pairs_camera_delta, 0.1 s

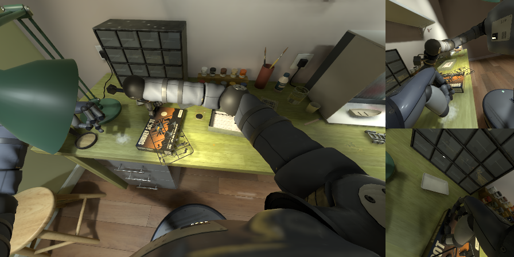R -180 -86 614, 0 62 78, 11 -78 62, 21, tips 17 22 106, 17 72 108, 6 43 74, -10 40 66, -21 40 59. L -326 3 453, 51 72 46, -85 50 16, 0, tips 21 -44 80, 17 -47 124, 6 -43 74, -10 -40 66, -22 -39 60. Camera 467, 0 -62 -78

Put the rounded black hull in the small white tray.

R: position x=+0 y=+4 z=+6 grip=+1 thumb thumb_x=+1 thumb_y=+0 thumb_z=+0 index index_x=+0 index_y=+0 index_z=+0 middle middle_x=+0 middle_y=+0 middle_z=+1 ring ring_x=+0 ring_y=+0 ring_z=+0 little little_x=+1 little_y=+0 little_z=+0 | L: position x=+0 y=+0 z=+0 thumb thumb_x=+0 thumb_y=+0 thumb_z=+0 index index_x=+0 index_y=+0 index_z=+0 middle middle_x=+0 middle_y=+0 middle_z=+0 ring ring_x=+0 ring_y=+1 ring_z=+1 little little_x=+0 little_y=+0 little_z=+0
